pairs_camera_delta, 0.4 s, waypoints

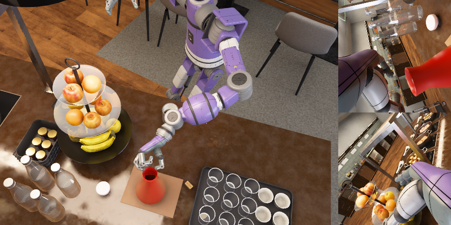R -192 -428 1213, 3 95 -30, -99 7 11, 96, tips 15 -12 123, 21 106 124, 4 106 125, -13 107 122. L -73 227 1141, 6 99 -15, 99 -5 10, 22, tips 16 -21 106, 17 -73 107, 6 -44 74, -10 -40 66. Camera 2225, 4 -53 -85

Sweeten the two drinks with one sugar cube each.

R: position x=+1 y=+0 z=+0 | L: position x=+42 y=-12 z=-1 rotation rx=+11.2 ry=-7.0 rz=-5.1 grip=+2 thumb thumb_x=+0 thumb_y=+2 thumb_z=+0 index index_x=+0 index_y=-2 index_z=+0 middle middle_x=+0 middle_y=+0 middle_z=-1 ring ring_x=+0 ring_y=+0 ring_z=+0
